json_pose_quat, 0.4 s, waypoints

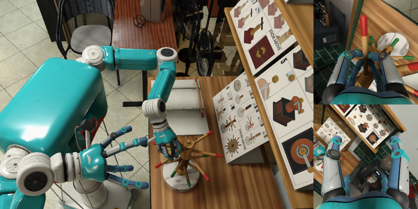R 422 -203 1489, 78 58 -24, 58 -81 -8, 126, tips 0 -73 123, 72 0 123, 0 72 123, -72 0 123. L 478 15 1111, 49 -37 -79, -87 -18 -45, 13, tips 0 12 123, 15 0 123, 0 -14 122, -13 0 122. Base. Camera 543 -461 2054, -17 59 -79, 95 31 2
{"right": {"position": [0.422, -0.203, 1.489], "rotation": [0.217, -0.756, -0.216, -0.579], "gripper": 0.126, "thumb": [0.000, -0.073, 0.123], "index": [0.072, 0.000, 0.123], "middle": [0.000, 0.072, 0.123], "ring": [-0.072, 0.000, 0.123]}, "left": {"position": [0.478, 0.015, 1.111], "rotation": [0.030, -0.699, 0.639, -0.321], "gripper": 0.013, "thumb": [0.000, 0.012, 0.123], "index": [0.015, 0.000, 0.123], "middle": [0.000, -0.014, 0.122], "ring": [-0.013, 0.000, 0.122]}, "base": [0.000, 0.000, 0.000]}

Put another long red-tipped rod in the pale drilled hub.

{"right": {"rotation": [0.216, -0.755, -0.215, -0.580]}, "left": {"position": [0.485, 0.025, 1.112], "rotation": [0.028, -0.699, 0.637, -0.325], "gripper": 0.000, "thumb": [0.000, -0.004, 0.114], "index": [-0.007, 0.000, 0.110], "middle": [0.002, 0.007, 0.109], "ring": [0.005, 0.000, 0.110]}}
